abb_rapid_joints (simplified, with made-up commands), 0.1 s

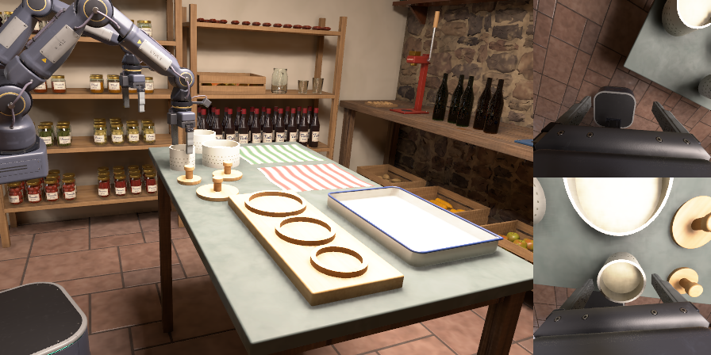R joints 5 39 -16 83 -11 53 -3, 520 -358 75, 0 0 -100, -14 -99 0, 104. L joints -39 51 -12 71 -8 69 35, 506 -49 166, 0 0 -100, 0 -100 0, 110. Torso joints 537. Base. Camera -217 -1538 417, 66 69 -31, 73 -68 5
T_ROB_R: MoveAbsJ [5.4,39.4,-15.9,83.1,-11.5,53.2,-2.7], v10, fine, tool0;
T_ROB_R: g_MoveTo 104.0;
T_ROB_L: MoveAbsJ [-39.4,51.3,-12.3,71.5,-8.2,68.5,34.5], v10, fine, tool0;
T_ROB_L: g_MoveTo 110.0;
Set_torso [537.4];
Set_base [0.0,0.0,0.0];

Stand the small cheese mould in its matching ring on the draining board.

T_ROB_R: MoveAbsJ [6.1,40.9,-15.8,83.6,-11.4,51.0,-2.8], v150, fine, tool0;
